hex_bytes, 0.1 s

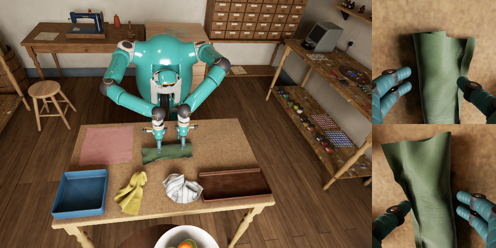R -86 936 799, 0 100 0, -12 0 99, 65, tips 0 -41 145, 12 40 147, -12 40 147. L 38 938 831, -2 100 0, 13 0 -99, 65, tips 0 42 146, 12 -40 147, -12 -40 147. Base. Camera 1000, 5 69 72, 100 -7 0

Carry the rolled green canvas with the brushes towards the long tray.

7FC8098478008008007FB8008008008008008008008008008007FF84480080080089B800800800800800800800800800800800800
